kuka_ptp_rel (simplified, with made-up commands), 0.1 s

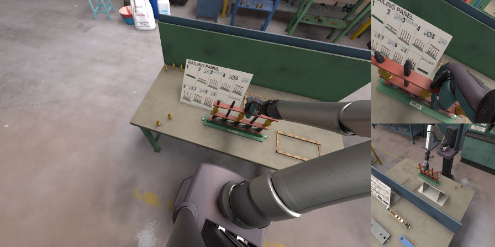R joints 38 34 40 119 19 1 -30, 514 54 203, -5 24 -97, 99 13 -2, 16, tips 5 20 110, 18 62 104, 6 40 66, -10 43 57, -22 41 52. Torso joints 728. Base. Head 25 62. Camera 0 180 834, 43 20 -88, 42 -91 0

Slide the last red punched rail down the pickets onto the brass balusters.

GRIP(19.9)
SET_thumb({thumb_x 2.9, thumb_y -0.5, thumb_z 0.0})
SET_index({index_x -2.1, index_y 4.0, index_z 1.6})
SET_middle({middle_x -0.7, middle_y 0.2, middle_z 2.0})
SET_ring({ring_x 0.1, ring_y -0.7, ring_z 4.0})
SET_little({little_x 0.2, little_y -1.6, little_z 2.7})
